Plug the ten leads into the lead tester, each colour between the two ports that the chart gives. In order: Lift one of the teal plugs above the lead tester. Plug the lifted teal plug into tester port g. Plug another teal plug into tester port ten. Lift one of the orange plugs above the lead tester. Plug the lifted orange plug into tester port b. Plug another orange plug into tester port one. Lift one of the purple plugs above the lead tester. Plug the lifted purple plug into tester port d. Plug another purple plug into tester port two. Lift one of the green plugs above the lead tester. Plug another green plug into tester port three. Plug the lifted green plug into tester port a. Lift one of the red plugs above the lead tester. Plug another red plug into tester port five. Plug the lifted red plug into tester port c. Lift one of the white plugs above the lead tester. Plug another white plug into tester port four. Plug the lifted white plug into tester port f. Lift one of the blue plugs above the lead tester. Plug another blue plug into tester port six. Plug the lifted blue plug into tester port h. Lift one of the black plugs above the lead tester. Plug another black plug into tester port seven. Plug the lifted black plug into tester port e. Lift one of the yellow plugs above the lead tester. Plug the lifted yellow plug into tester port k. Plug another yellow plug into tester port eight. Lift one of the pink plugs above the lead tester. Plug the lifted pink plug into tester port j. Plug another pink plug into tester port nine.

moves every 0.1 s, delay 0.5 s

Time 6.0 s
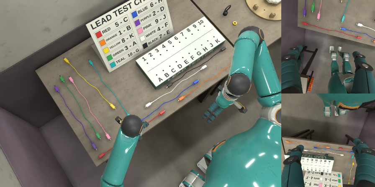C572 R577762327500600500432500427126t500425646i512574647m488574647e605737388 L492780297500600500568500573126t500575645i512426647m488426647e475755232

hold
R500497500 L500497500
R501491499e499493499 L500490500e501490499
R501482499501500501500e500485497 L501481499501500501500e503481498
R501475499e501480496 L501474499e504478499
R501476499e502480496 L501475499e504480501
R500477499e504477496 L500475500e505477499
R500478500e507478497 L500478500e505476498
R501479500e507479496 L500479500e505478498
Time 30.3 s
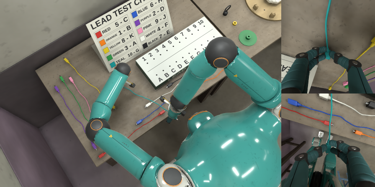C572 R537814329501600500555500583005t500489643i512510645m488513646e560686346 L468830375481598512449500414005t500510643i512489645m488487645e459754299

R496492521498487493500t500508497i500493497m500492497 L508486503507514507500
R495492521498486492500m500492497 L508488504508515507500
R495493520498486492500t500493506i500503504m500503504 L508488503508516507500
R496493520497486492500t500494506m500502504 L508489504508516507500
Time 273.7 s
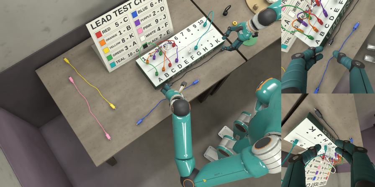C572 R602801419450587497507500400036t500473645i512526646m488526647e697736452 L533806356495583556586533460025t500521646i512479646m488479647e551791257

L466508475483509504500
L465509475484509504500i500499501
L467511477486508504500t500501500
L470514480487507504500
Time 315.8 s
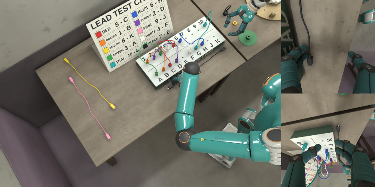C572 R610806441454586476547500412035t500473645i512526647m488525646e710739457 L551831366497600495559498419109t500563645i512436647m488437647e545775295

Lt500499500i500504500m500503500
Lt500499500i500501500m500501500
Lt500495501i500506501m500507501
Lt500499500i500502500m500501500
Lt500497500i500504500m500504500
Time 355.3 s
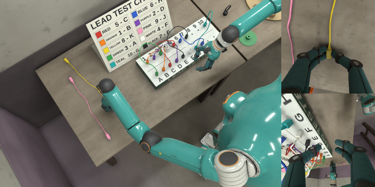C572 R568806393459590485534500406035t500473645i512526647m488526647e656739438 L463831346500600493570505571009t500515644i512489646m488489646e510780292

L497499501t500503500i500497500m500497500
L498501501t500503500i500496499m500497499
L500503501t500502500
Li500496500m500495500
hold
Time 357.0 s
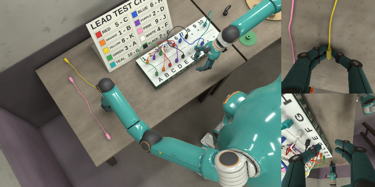C572 R568806393459590485534500406035t500473645i512526647m488526647e656739438 L462831346500600493570505571011t500517646i512489648m488489648e510779293

L500477500504501503500
L501468500508503506500
L502463499512504508500
L503458498514504509500
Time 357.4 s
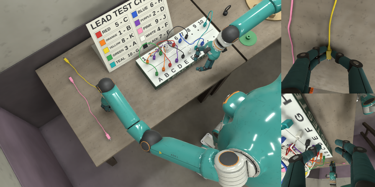C572 R568806393459590485534500406035t500473645i512526647m488526647e656739438 L462831346500600493570505571009t500515644i512489646m488490646e510779293

L503454496515504510500e496505471
L502452494515504510500e492498469
L502450495515504510500e490493469
L503451496515504510500e493494475
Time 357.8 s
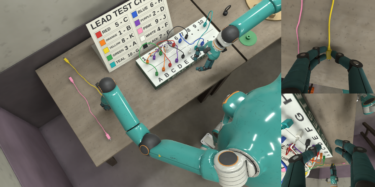C572 R568806393459590485535500406035t500473645i512526647m488526647e656739438 L462823346495600499571505570009t500515644i512489646m488490646e509780288

L503453496515504510500
L502457496515505509500
L502461497514505509500
L502463497514504510500
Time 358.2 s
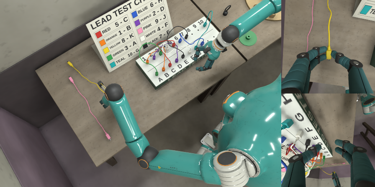C572 R568806393459590485534500406035t500473645i512526647m488526647e656739438 L463803345480596521575501566009t500515644i512489646m488490646e507782275

L503467497514504509500
L502470497514504509500
L501474498511503508500
L501478498508502506500
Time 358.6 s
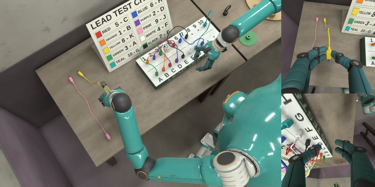C572 R568806393459590485534500406035t500473645i512526647m488526647e656739438 L464782344468584543579499561009t500515644i512489646m488490646e505781266

L500480499507502504500
L500481499507502504500
L501483499507502505500
L501484499507502505500
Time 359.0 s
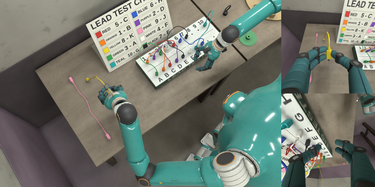C572 R568806393459590485534500406035t500473645i512526647m488526647e656739438 L465768343461571559583498556009t500515644i512489646m488490646e506783261

L500484499507502505500
L500483499507503505500
L504483498507507504500
L509483496507511503500
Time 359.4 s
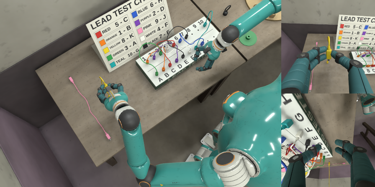C572 R568806393459590485534500406035t500473645i512526647m488526647e656739438 L465757342457557570585499553009t500515644i512489646m488490646e506783259

L514483493507513503500
L519485492507514502500
L527489494506515502500
L534492496506516502500
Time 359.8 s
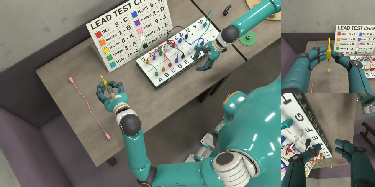C572 R568806393459590485534500406035t500473645i512526647m488526647e656739438 L465750342456546577587500550009t500515644i512489646m488490646e507784258

L539496500506517501500
L543500503504519500500
L546501508503519500500
L547501512503519500500
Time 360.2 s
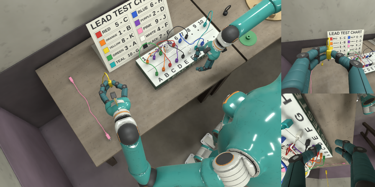C572 R568806393459590485534500406035t500473645i512526647m488526647e656739438 L471742340469536588594500533009t500515644i512489646m488490646e508786256

L546501515504519499500t500488496i500510496m500509496
L543501517504519499500t500490496i500509496m500508496
L541502522503519499500t500490497i500508497m500507497e506507525
L539502527503519499500e506505530
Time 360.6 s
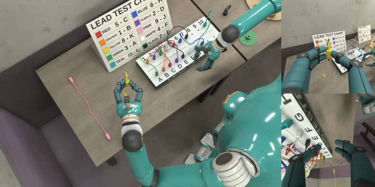C572 R568806393459590485534500406035t500473645i512526647m488526647e656739438 L489740340492529595600500508009t500515644i512489646m488490646e511790256

L538502531503519499500e506503533
L536502532503518498500e507502534
L532501531503518498500
L527501528503518499500
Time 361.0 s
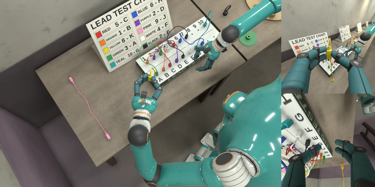C572 R568806393459590485534500406035t500473645i512526647m488526647e656739438 L509740346519523595598500481009t500515645i512489646m488490646e514794262

L521503525503516499500
L517504522502513499500
L513504518501511499500
L509502515500510499500
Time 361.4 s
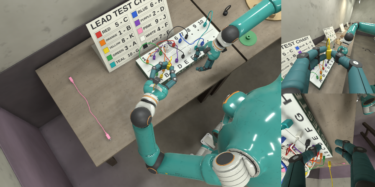C572 R568806393459590485534500406035t500473645i512526647m488526647e656739438 L526741359545519587589500454009t500515645i512489647m488489646e516795276

L506501512500508500500
L504500508500506500500
hold
hold
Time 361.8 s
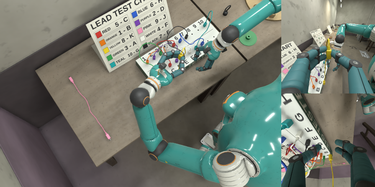C572 R568806393459590485534500406035t500473645i512526647m488526647e656739438 L536742370565515574575500434009t500515645i512489647m488489646e519794288

hold
hold
hold
L499500500
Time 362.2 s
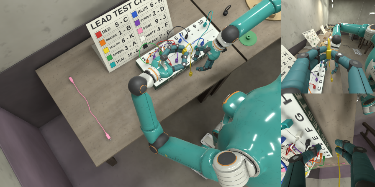C572 R568806393459590485534500406035t500473645i512526647m488526647e656739438 L539742375574514566567500426009t500515645i512489647m488489646e519791294

hold
hold
hold
hold
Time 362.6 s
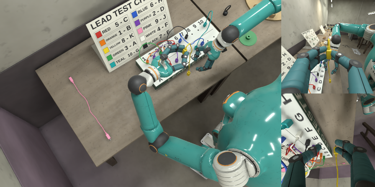C572 R568806393459590485534500406035t500473645i512526647m488526647e656739438 L540743376575514565566500425009t500515645i512489647m488489646e519791294

hold
hold
hold
hold
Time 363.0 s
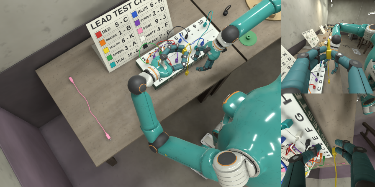C572 R568806393459590485534500406035t500473645i512526647m488526647e656739438 L539743376574514565566500425009t500515645i512489647m488489646e519791294

hold
hold
hold
hold
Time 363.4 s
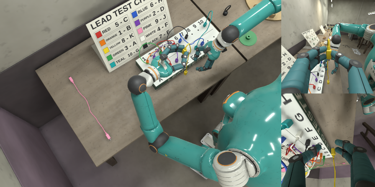C572 R568806393459590485534500406035t500473645i512526647m488526647e656739438 L539743376574514565566500425009t500515645i512489647m488489646e519791294

hold
hold
hold
hold
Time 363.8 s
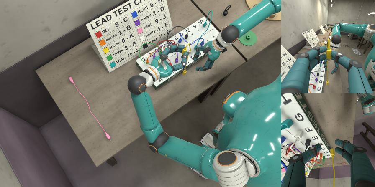C572 R568806393459590485534500406035t500473645i512526647m488526647e656739438 L539743376574514565566500425009t500515645i512489647m488489646e519791294

hold
hold
hold
hold
